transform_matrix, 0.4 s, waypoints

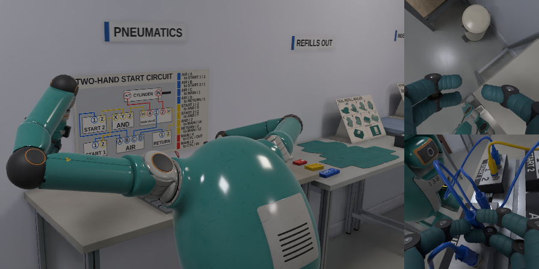R 378 -215 926, -45 77 -44, 88 31 -36, 0, tips 0 -9 130, 12 13 132, -12 -2 128. L 343 422 1101, 19 20 -96, 73 -69 0, 22, tips 0 20 129, 12 -19 131, -12 -19 131. Base. Camera -844 848 1489, 74 -63 -24, -64 -77 2
right matrix: 0.141 0.880 -0.453 0.378 0.551 0.311 0.774 -0.215 0.822 -0.359 -0.442 0.926; gripper: 0.000; thumb: 0.000 -0.009 0.130; index: 0.012 0.013 0.132; middle: -0.012 -0.002 0.128
left matrix: 0.661 0.726 0.189 0.343 0.697 -0.688 0.203 0.422 0.278 -0.003 -0.961 1.101; gripper: 0.022; thumb: 0.000 0.020 0.129; index: 0.012 -0.019 0.131; middle: -0.012 -0.019 0.131
base: 0.000 0.000 0.000

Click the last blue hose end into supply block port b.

right matrix: 0.142 0.880 -0.454 0.379 0.552 0.310 0.774 -0.215 0.821 -0.361 -0.442 0.918; thumb: 0.000 0.010 0.115; index: 0.012 -0.008 0.120; middle: -0.012 -0.011 0.121
left matrix: 0.661 0.726 0.189 0.343 0.697 -0.688 0.204 0.422 0.278 -0.003 -0.961 1.101; thumb: 0.000 0.020 0.130
